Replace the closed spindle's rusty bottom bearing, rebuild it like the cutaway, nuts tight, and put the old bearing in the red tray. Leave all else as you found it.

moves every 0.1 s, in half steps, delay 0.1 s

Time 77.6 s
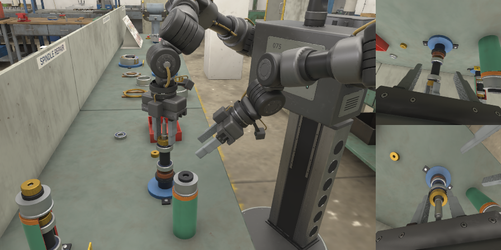C526 R485593415500600500593500464037e499508476 L508596413430571507490500400070e579520356

R501500504500378500500
R501500504500380500500e508486500
R503500503500380500500e502496502
R503498503500380500500e498502500
R503498503500378500500e500500500
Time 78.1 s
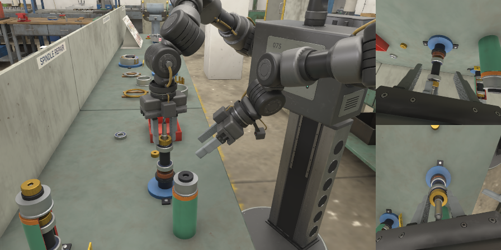C526 R485593415500600500585500552037e501506477 L508596413430571507490500401070e579520356

R503498503500380500500e502496500
R503498503500380500500e500498502
R503498503500380500500e498500502
R503498503500378500500e498500502
R503498505498378500500e498498500
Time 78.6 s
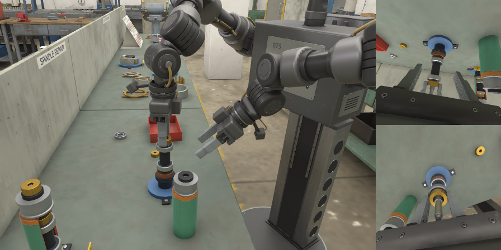C526 R484593415500600500489500599037e501506476 L508596413430571507490500400070e579520356

R503500505498380500500e497498505
R503500505500380500500e499498504
R503500505500380500500e498500502
R503498505500380500500e497500503
R503498505500378500500e498500500
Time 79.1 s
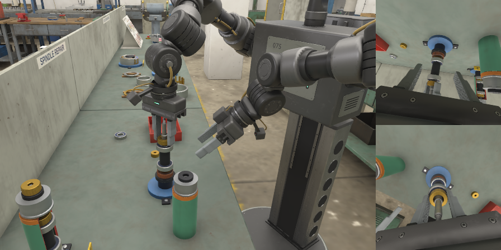C526 R485593415500600500410500543037e501505476 L508596413430571507490500400070e579520356

R501498506502380500500e500498500
R501498506502380500500e500500500
R501498506502380500500
R501498506502380500500e504498499
R501498506500380500500e500500500
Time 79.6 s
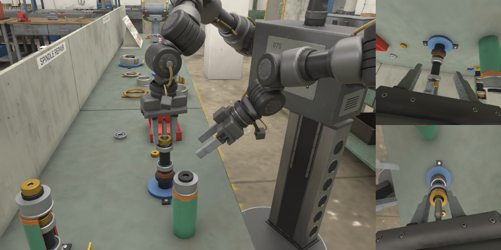C526 R485593415500600500412500453037e501505476 L508596413430571507490500401070e579520356

R501500506500380500500
R499500506500380500500
R499500506500380502500
R499500504500384502500
R501500504502390502500
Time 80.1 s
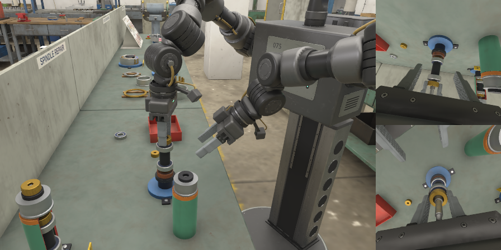C526 R485593415500600499504499400037e505501476 L508596413430571507490500401070e579520356

R501498504502410500500e529478493
R501496504500446500500
R501494504500480500500
hold
hold
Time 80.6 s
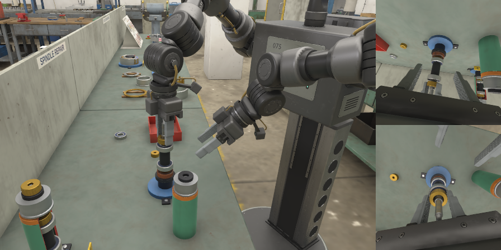C526 R485593415500600499552500415037e508498476 L508596413430571507490500401070e579520356

hold
R500498500
hold
R500486500500502500500
R500470500500504500500
R500444500500510500500
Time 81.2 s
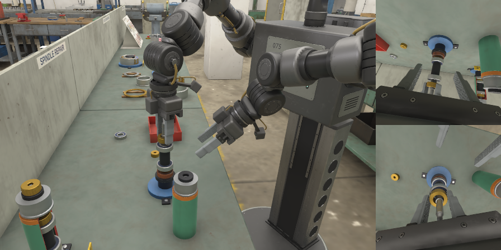C526 R485592416500600500552500415037e509497476 L508596413430571507490500401070e579520356

R500422500500514500500
R501410504500516500500
R502414510500518500500
R505440530500524500500
R510474555500532500500
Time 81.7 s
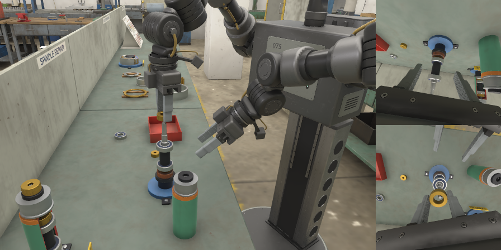C526 R485572417500600500540500408037e513487481 L508596413430571507490500401070e579520356

R513506573500538500500
R511522577500540500500
R510538572500540498500
R512550561502540498500
R510562555502540500500e441526538
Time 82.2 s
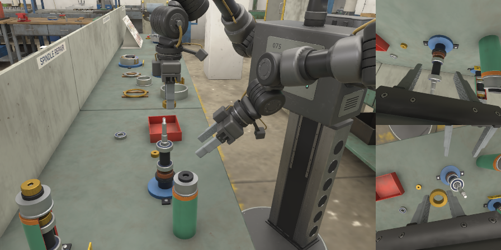C526 R488576434500600499508499400037e504483496 L508596413430571507490500401070e579520356

R510568551502540500500e434540534
R508570552500540500500e430550534
R508570552500538500500e442548532
R508568552500538500500e453544527
R510568551500540500500e460540523
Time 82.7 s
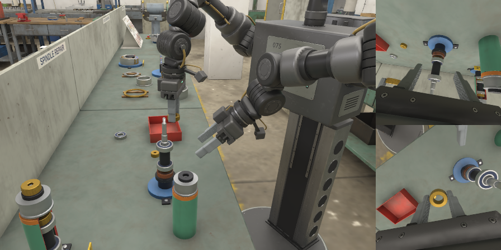C526 R490591445500600500477500403037e491492503 L508596413430571507490500401070e579520356

R511568549500540500500 L490498500
R511572547500540500500 L474500502
R508574543500538500500e453566519 L446500506
R505576538500540500500 L422500508
R503576530500540500500 L410500510
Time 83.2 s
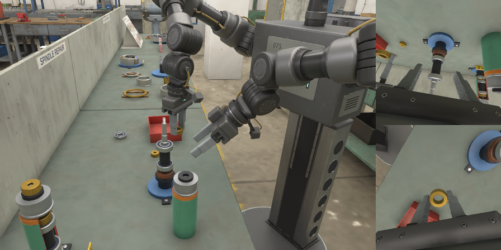C526 R492609457500600500446500416037e481504508 L503596414430571507490500400070e577521357

R503578522500540500500 L414500509
R505572513500534500500 L434498507e469508526
R504566507500530500500 L454498504e478504519
R500548502500520500500 L476498501500500502500e492500508
R502532500500508500521
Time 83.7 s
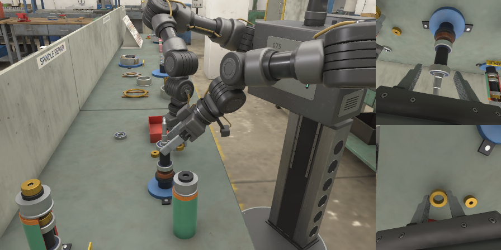C526 R493628462500600500422500437037e474520507 L484596416430571507490500401070e568524364

R502514498
R502504500
R500500500500500500500
hold
hold
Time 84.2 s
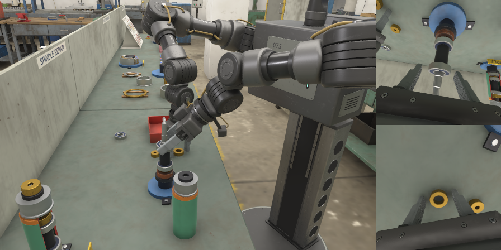C526 R493632462500600500420500440058e474524506 L483596416429570507490500401070e567524364

L500500500
R500498502
hold
hold
hold
hold
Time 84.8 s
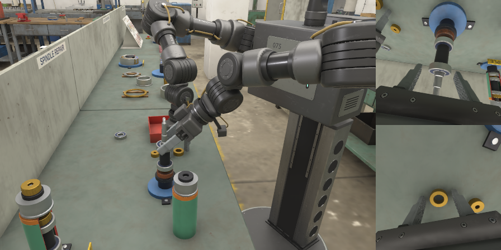C526 R493632463500600500420500440058e474524506 L483596416429570507490500401070e567524364

R499500496
R499502496 L500500498
hold
hold
hold
R500482500 L502500500
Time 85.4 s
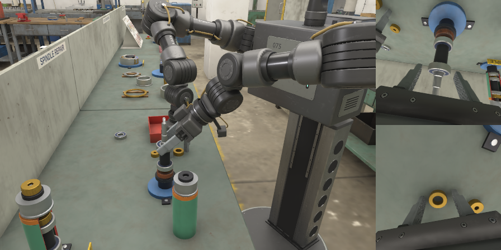C526 R493632462500600500420500440058e474524506 L483596415429570507490500401070e567524364

R500462500500502500500 L502500498500500500460
R500446500500508500500 L502500498500500500460
R502440502500514500500 L502500500500500500460
R500440502500526500500 L500500500500500500460
R498446502500536500500 L500500500500500500460
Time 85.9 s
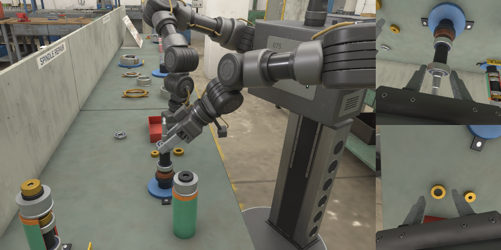C526 R493620462500600500414500448058e475515510 L483596415429570507490500401046e567524364

R498456500500538500500 L500498498500500500490
R498464500500538500500e509472510 L500498500500500500490
R500478500500560500500 L500492500500500502490
R500490500500586500500 L500484500
R500498500500602500500 L500472502
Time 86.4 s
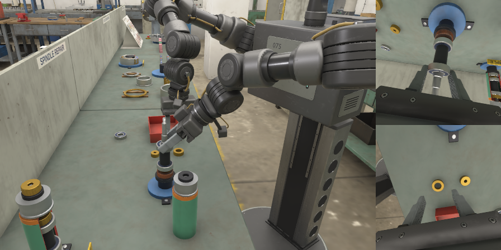C526 R493613462500600500401500485058e476510512 L483596415430571507490500401045e568524364

R500500502500606500500e496508501 L500460502
R504500501500608500500 L500448500
R504498501500608500500 L500440498499498504500
R504498501500606500500 L500424498
R502500502500606500500 L502410500e521438510
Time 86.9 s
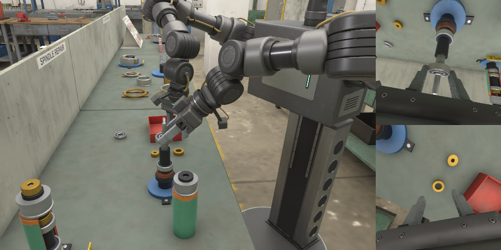C526 R493612462500600500435500576058e474514513 L483586415429571507490500400045e569517365

R500502502500608500500 L504402501500500500500e525432513
R500500500500608500500 L512404497e531436509
R500498500500606500500 L544440488500502498500e546458485
R502498500500606500500 L578484480500504500500e561484460
R502500500500608500500 L585540477500506500500e552520449
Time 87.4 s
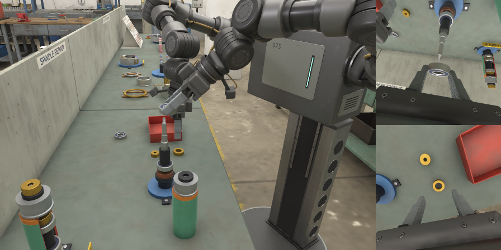C526 R492613463500600499512501599058e473516514 L488569414430571507490500401045e576505365

R502500498502606500500 L567580481502506500500e532550452
R498500498500606500500 L547608489502506498500e511574457
R498502498500600498512 L536614494500506500500e502584463
R498502490492574494500 L532614495500506500500e502594465
R498500474486542491500 L533616492500506500500e510598465
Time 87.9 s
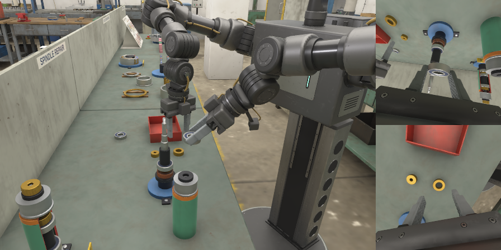C526 R492613462501600499585500553061e472519515 L503590410430571511485500401045e583517354

R497500462477524489500 L533614492500506500500
R496500456473522488500 L533614492500506500500
R494502454471524488500 L525608494
R492500455471524490500 L516596496500502500500e519592485
R494500454469524491500 L508572500e511566493
